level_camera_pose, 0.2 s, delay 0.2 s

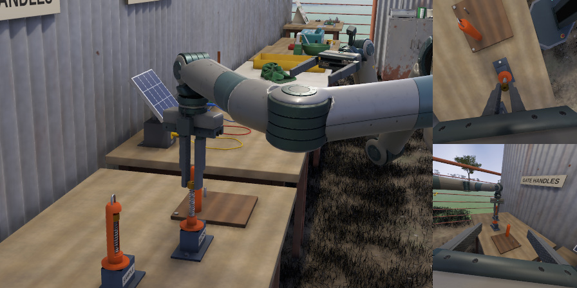R 287 285 1665, -70 21 -68, -70 0 71, 128. L -46 458 1213, 0 100 0, 90 0 -45, 21. Base. Camera 627, 1 29 96, 100 -2 0
R572571666430521432430500571128 L489614553500600500590500455021 B500500500

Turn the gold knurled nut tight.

L488614553500600500581500441012
